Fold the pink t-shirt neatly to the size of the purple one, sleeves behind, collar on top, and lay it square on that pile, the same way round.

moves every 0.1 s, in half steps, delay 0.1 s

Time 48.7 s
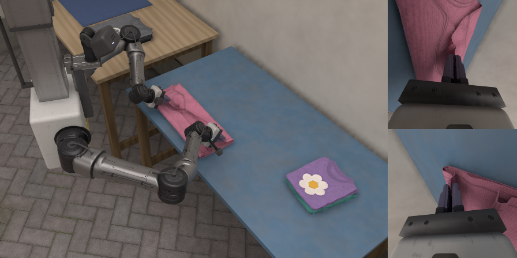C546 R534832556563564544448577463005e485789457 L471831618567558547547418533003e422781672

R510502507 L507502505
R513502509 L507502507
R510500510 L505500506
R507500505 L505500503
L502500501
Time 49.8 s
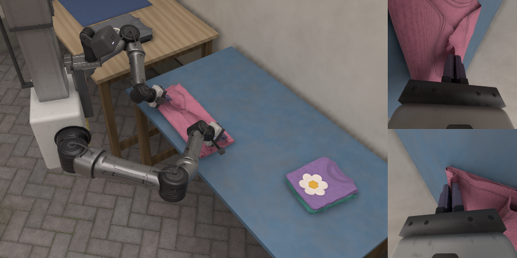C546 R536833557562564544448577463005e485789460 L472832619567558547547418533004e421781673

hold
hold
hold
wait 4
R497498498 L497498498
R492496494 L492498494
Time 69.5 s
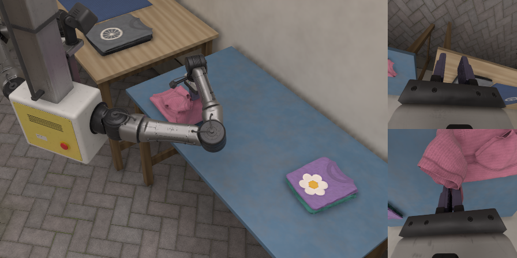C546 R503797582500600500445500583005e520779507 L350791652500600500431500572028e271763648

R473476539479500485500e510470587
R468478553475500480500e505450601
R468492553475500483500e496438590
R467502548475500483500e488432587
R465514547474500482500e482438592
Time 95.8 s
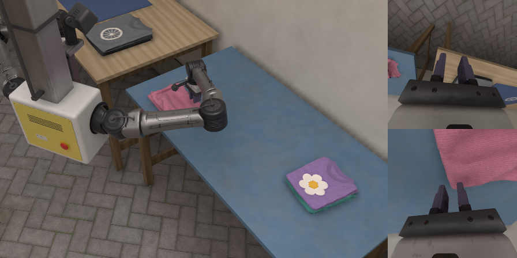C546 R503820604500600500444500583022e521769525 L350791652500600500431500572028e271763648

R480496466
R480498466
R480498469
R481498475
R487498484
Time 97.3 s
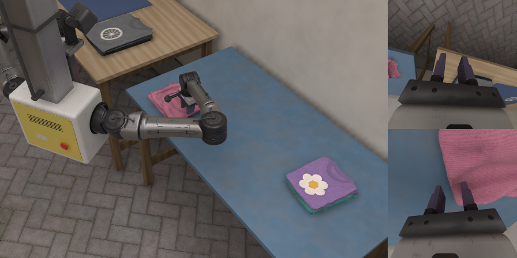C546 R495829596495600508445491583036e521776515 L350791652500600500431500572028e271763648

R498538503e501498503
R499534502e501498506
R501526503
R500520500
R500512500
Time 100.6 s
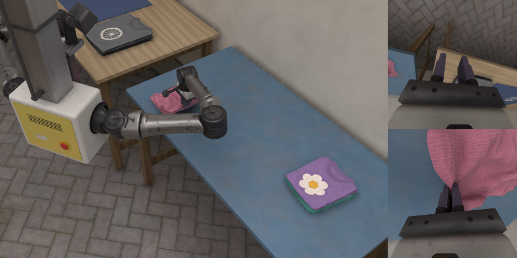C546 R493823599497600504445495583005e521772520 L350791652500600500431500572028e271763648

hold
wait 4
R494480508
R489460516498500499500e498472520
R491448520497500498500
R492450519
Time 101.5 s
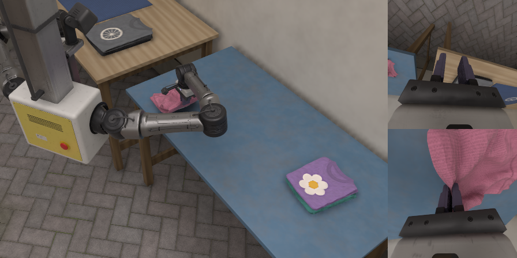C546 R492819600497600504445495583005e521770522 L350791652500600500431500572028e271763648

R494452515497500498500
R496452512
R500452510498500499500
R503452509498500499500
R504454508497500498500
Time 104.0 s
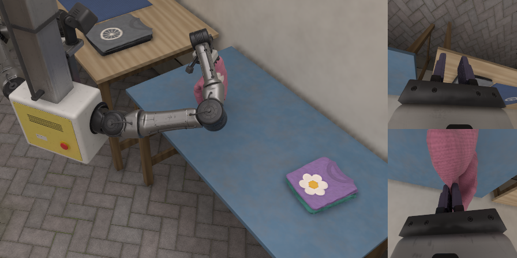C546 R521771596528595514415517551005e519761516 L350791652500600500431500572028e271763648

R547494474499476484500
R544494472499476484500
R542494471499476484500
R539494469499476484500
R536496466499476484500
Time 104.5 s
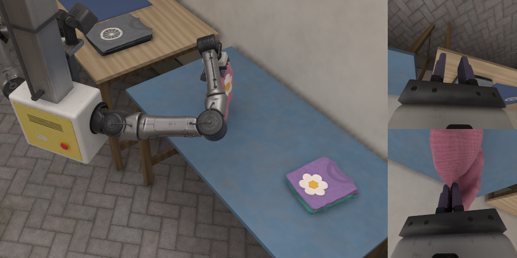C546 R533770589536591520410529531005e519767508 L350791652500600500431500572028e271763648

R532498464496480481500
R532498461493486478500
R529498462492490477500
R532498461492490477500
R532498461493488475500
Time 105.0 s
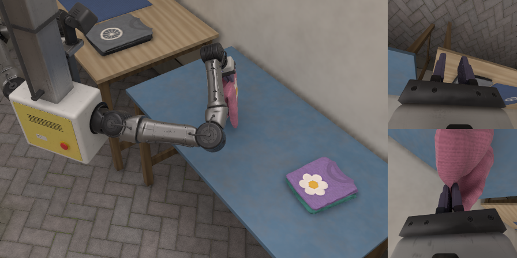C546 R541769579548585523412546515005e518775500 L350791652500600500431500572028e271763648

R533498460493488475500
R530498460492490477500
R530498460492490477500
R530498460493490478500
R530498460493488478500e488540475
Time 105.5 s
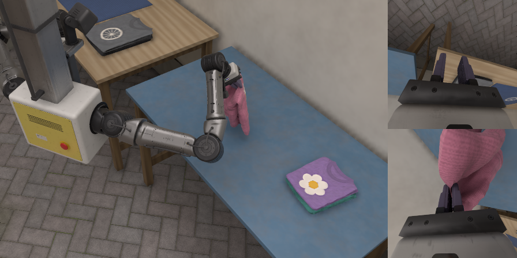C546 R549768569562575522423563503005e516783493 L350791652500600500431500572028e271763648

R531498458492488477500e488546475
R530498457493490475500
R530498457493490475500
R528498456492490477500
R528498456492490477500
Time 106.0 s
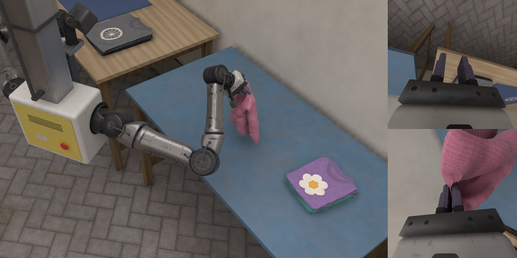C546 R557768558574563524437577491005e513793486 L350791652500600500431500572028e271764648

R526498459493490478500
R517498473496492485500
hold
hold
hold
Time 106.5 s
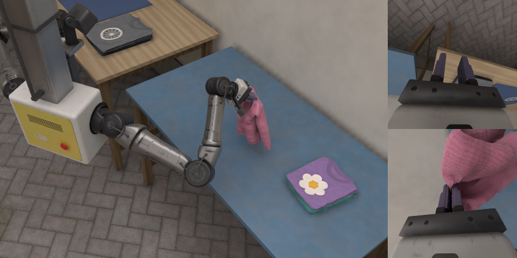C546 R562768549580553527450585483004e509800481 L350791652500600500431500572028e271764648

hold
hold
hold
hold
hold
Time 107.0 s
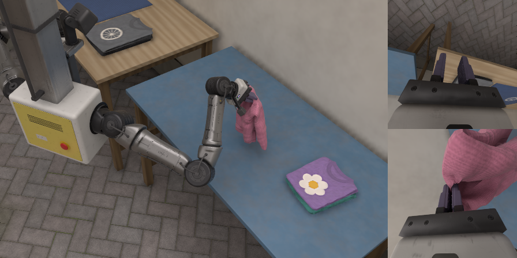C546 R562768550580553527450585483004e509800481 L350791652500600500431500572028e271764648

hold
hold
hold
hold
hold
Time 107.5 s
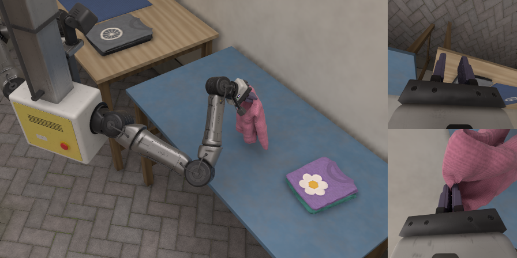C546 R562768550580553527450585483005e509800481 L350791652500600500431500572028e271764648

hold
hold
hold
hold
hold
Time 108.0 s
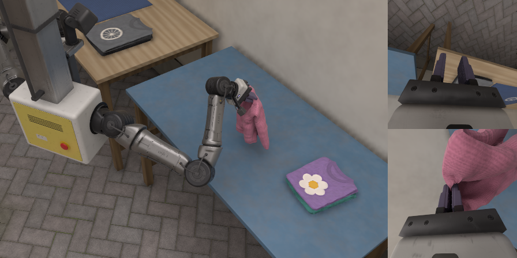C546 R562768550580553527450585483005e509800481 L350791652500600500431500572028e271764648

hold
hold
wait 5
R504500488502500497500
R508500474502500494500
R512500462502500494500e487528491
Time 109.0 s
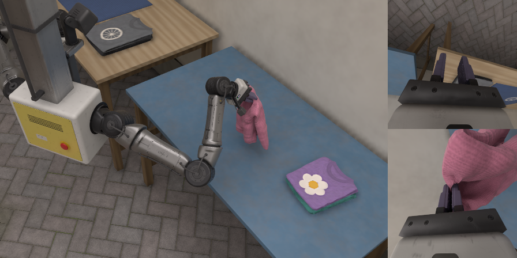C546 R562768549581552527450585483004e508801481 L350791652500600500431500572028e271764648

R512500458502500494500
R512498455503500492500
R513498450501500491500
R514498444502500490500
R515498443504500491500e477536484
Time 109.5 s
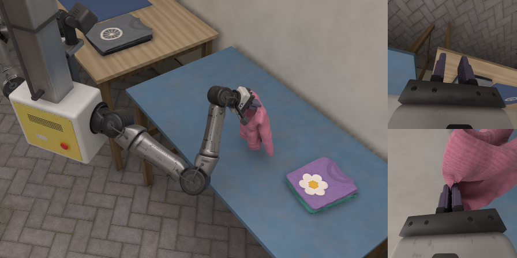C546 R565768538584547528455588485004e504808477 L350791652500600500431500572028e271763648

R515498440504500491500e478536490
R516498438504500488500e478534490
R518498435504502488500e476532488
R518498435502502490500e478530490
R518496435505500489500e480526491
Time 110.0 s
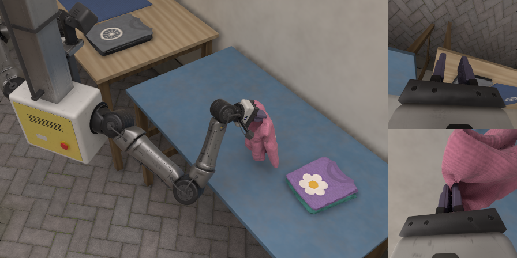C546 R569767522588538529464592487004e498817473 L350791652500600500431500572028e271763648

R518500435505500489500e480526491
R516498435504500488500e482524495
R516498438502500490500e483520496
R515498440502500490500e486516495
R517498441504500491500e488514496
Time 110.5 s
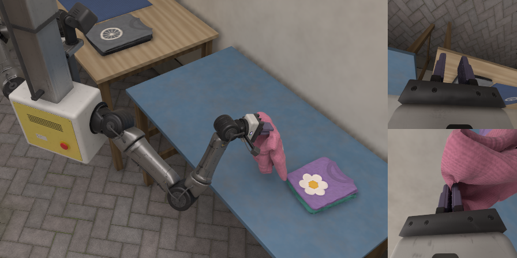C546 R573767505591529530472596490004e493823472 L350791652500600500431500572028e271763648

R514498444504500491500e490512498
R515498447504502491500e492510497
R513500450501502491500e494510498
R511498456501500491500
R509496462503500492500
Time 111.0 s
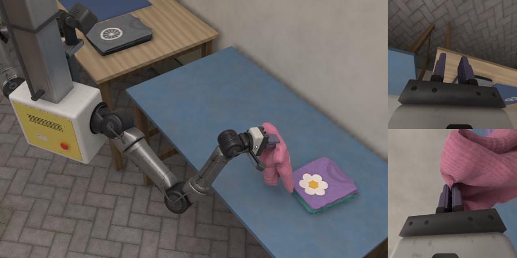C546 R577767491593521531480598493004e491826471 L350791652500600500431500572028e271764648

R508498467
R506500480502500497500
hold
hold
hold
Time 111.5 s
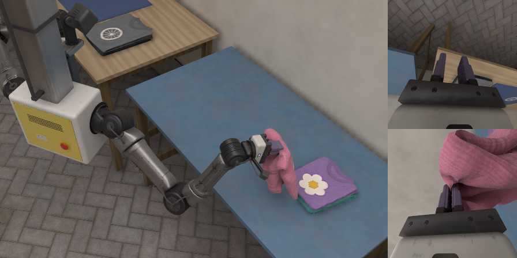C546 R578766484593517531484599495004e490827470 L350791652500600500431500572028e271763648

hold
hold
hold
hold
hold
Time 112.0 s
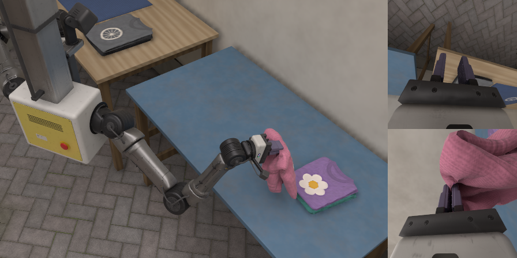C546 R578766484593517531484598495004e490827470 L350791652500600500431500572028e271763648

hold
hold
hold
hold
hold
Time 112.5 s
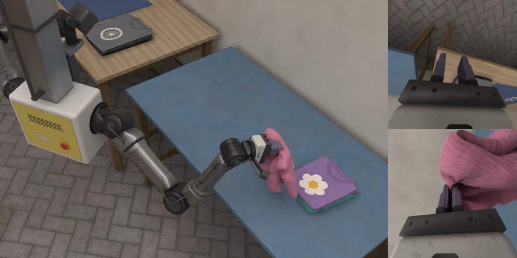C546 R578766484593517531484598495004e490827470 L350791652500600500431500572028e271763648

hold
hold
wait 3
R572498526e534470518
R647498551e565436536
R687496567e580408546
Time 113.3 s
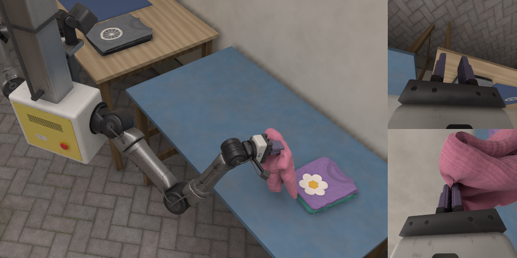C546 R583767485593518531483598495004e492825471 L350791652500600500431500572028e271763648

R664496558e565402533
R618498543
R584504529
R574502527
R577500529
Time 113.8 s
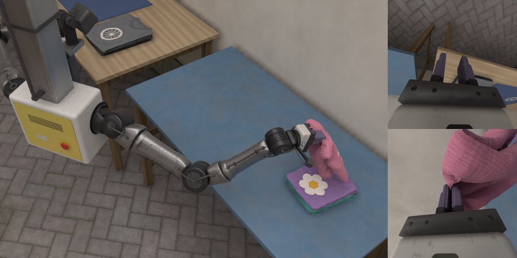C546 R619766498593517532483598495004e508803480 L350791652500600500431500572028e271763648

R580496529
R575508525
R547576516
R518658503
R499698494e481586475
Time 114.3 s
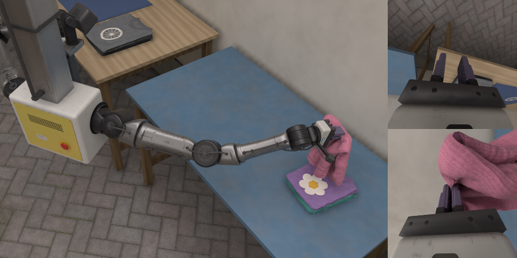C546 R638771505593517532484599495004e515786491 L351791652500600500431500572028e271763648

R493684495
R499624502
R503556502
hold
hold
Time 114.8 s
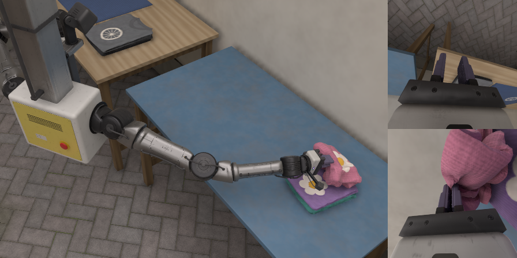C546 R637808504593517531484599495004e513802489 L350791652500600500431500572028e271763648

hold
hold
hold
hold
hold
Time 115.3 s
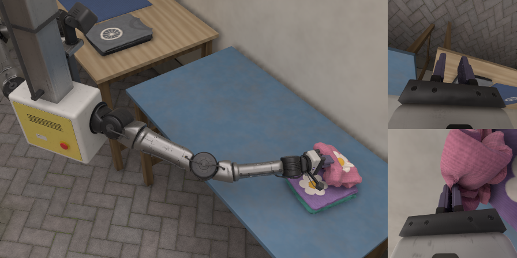C546 R637808504593517531484599495004e513802489 L350791652500600500431500572028e271763648

hold
L542492502502510497500
L584482505502520494500
L606478505503524492500
L604480504504524491500
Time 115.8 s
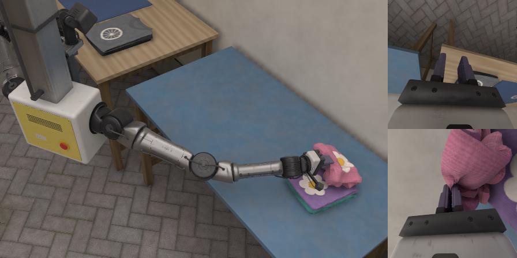C546 R637808504593517531484599495004e513802489 L358790652502600501436501577028e278762651

L601480502504524491500
L598480500503524492500e589480523
L596480498505524493500e583480517
L594480497504524491500e581484513
L594482495504524491500e581488510
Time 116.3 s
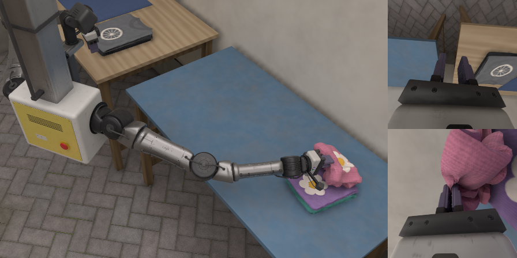C546 R637808504593517531484599495004e513802489 L384784652509600502454502589028e301757658

L591482492504524491500
L587484490504524491500
L584484488504524491500
L582484484504524491500
L579484481504524491500
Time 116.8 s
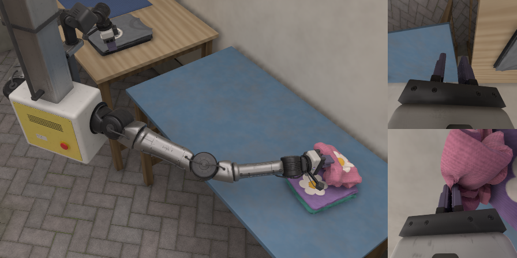C546 R637808504593517531484599495004e513802489 L408780650517598503475502597028e321755659

L575484479503524492500
L570486476503524492500e561490489
L568486472503524492500
L567486471500524493500
L566486468497524493500
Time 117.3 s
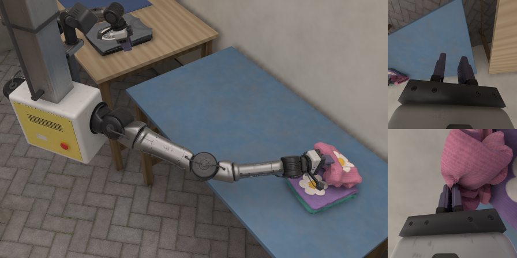C546 R637808504593517531484599495004e513802489 L427776644524597501496500600028e338753657

L566486468497526493500
L566488468498526492500
L564488467498524492500
L563488466497524493500e553496476
L563488466497526493500
